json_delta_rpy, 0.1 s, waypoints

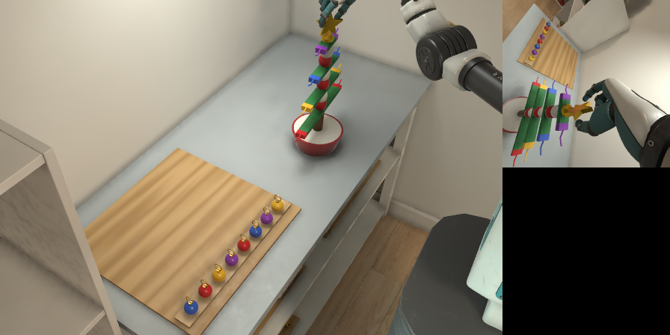R 587 -498 424, 35 -10 -93, 37 93 4, 27, tips 15 18 125, 21 75 125, 6 45 63, -10 43 56, -22 42 51. Base. Camera 120 622 1074, 38 -60 -70, -85 -53 0

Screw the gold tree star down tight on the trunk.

{"arm": {"position": {"x": -0.9, "y": -0.9, "z": -0.7}, "rotation": {"roll": 2.8, "pitch": 8.1, "yaw": -22.3}, "grip": 0.26, "thumb": {"thumb_x": -0.6, "thumb_y": -0.3, "thumb_z": -1.0}, "index": {"index_x": -0.1, "index_y": -0.3, "index_z": 0.9}, "middle": {"middle_x": 0.0, "middle_y": -0.5, "middle_z": 0.6}, "ring": {"ring_x": -0.3, "ring_y": -0.5, "ring_z": -0.2}, "little": {"little_x": 0.3, "little_y": 0.0, "little_z": -0.1}}, "base": {"forward": 0.1, "left": -0.6, "turn_left": 0.0}}
